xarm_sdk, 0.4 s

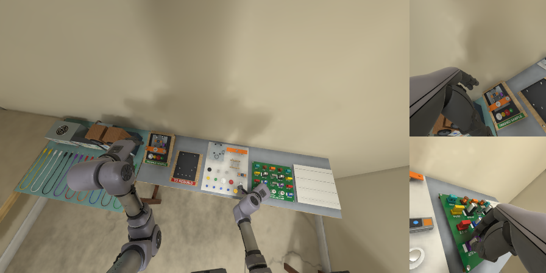R 264 -332 43, 8 -16 -98, 41 -89 18, 6, tips 13 38 123, 22 60 126, 5 58 126, -12 43 55, -28 41 51. L 428 265 374, 7 6 -100, -99 15 -6, 96, tips 15 12 123, 26 -105 124, 5 -106 125, -16 -106 122, -40 -102 103. Base. Head -6 64. Camera 221 -6 930, 43 -4 -90, -10 -100 0
right.set_servo_cartesian([264.1, -332.2, 43.4, 169.7, -0.2, 24.7])
right.set_gripper_position(53)
right.move_thumb(13.0, 38.2, 123.1)
right.move_index(21.6, 59.9, 126.3)
right.move_middle(5.0, 58.5, 126.4)
right.move_ring(-11.8, 43.1, 55.3)
right.move_little(-27.8, 40.5, 50.7)
left.set_servo_cartesian([427.7, 264.5, 374.0, -176.8, 4.1, -98.6])
left.set_gripper_position(850)
left.move_thumb(15.0, 12.2, 123.0)
left.move_index(25.9, -105.4, 124.4)
left.move_middle(5.0, -106.2, 125.3)
left.move_ring(-16.1, -106.3, 121.7)
left.move_little(-39.7, -101.9, 103.2)
base.move(0.0, 0.0, 0.0)
head.move(-5.7, 64.3)

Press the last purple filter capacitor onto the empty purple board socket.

right.set_servo_cartesian([263.9, -331.8, 44.5, 169.7, -0.2, 24.7])
right.set_gripper_position(93)
right.move_thumb(13.1, 35.2, 122.3)
right.move_index(21.7, 63.0, 125.5)
right.move_middle(5.0, 61.0, 126.1)
right.move_ring(-11.8, 43.1, 55.2)
right.move_little(-27.6, 40.6, 50.7)
left.set_servo_cartesian([427.6, 264.6, 373.6, -176.8, 4.1, -98.6])
left.move_thumb(15.0, 11.9, 123.1)
left.move_little(-39.5, -102.2, 103.5)
base.move(0.0, -0.2, 0.0)
